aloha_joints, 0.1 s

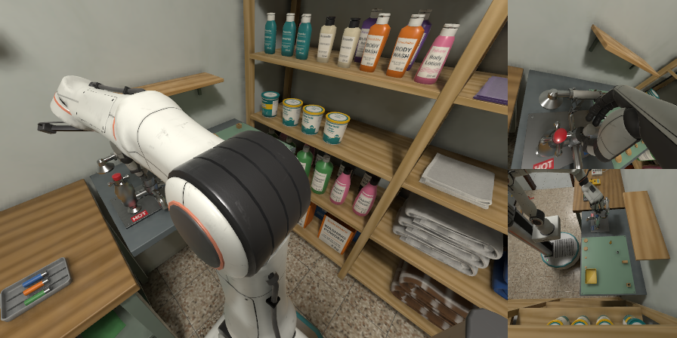R joints 1 -2 100 -49 68 37, 605 -89 1018, 0 0 -100, 70 -72 0, 35, tips 21 39 176, 34 95 178, 9 95 178, -14 57 93, -30 55 84. Torso joints 351. Base. Head -51 39. Camera -5 90 1429, 49 -60 -63, -78 -63 0
[0.017, -0.042, 1.750, -0.852, 1.185, 0.642, 0.26, 0.021, 0.039, 0.176, 0.034, 0.095, 0.178, 0.009, 0.095, 0.178, -0.014, 0.057, 0.093, -0.030, 0.055, 0.084, 0.351, 0.000, 0.000, 0.000, -0.887, 0.680]

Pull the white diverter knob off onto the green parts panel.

[0.018, -0.043, 1.751, -0.851, 1.184, 0.642, 0.20, 0.021, 0.043, 0.176, 0.034, 0.090, 0.178, 0.009, 0.090, 0.178, -0.014, 0.058, 0.093, -0.030, 0.055, 0.084, 0.351, 0.000, 0.000, 0.000, -0.887, 0.680]
